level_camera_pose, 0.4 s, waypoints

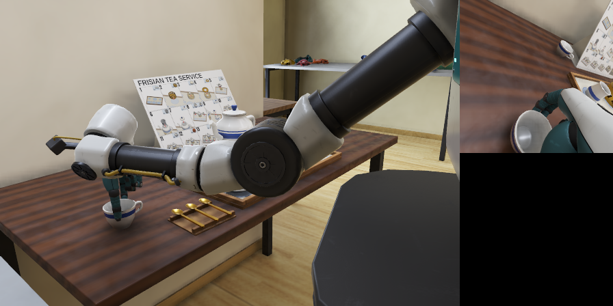R -248 349 754, 0 100 0, -20 0 98, 61, tips 15 9 124, 24 84 126, 6 85 125, -10 41 57, -22 41 52. Base. Camera 396, -1 30 96, 100 2 0
R438587438500600500480500598061t500500500i500500500m500500500r500500500l500500500 B500500500

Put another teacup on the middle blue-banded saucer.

R438583438500600500480500598046t501513500i499493500m500493499r499502498
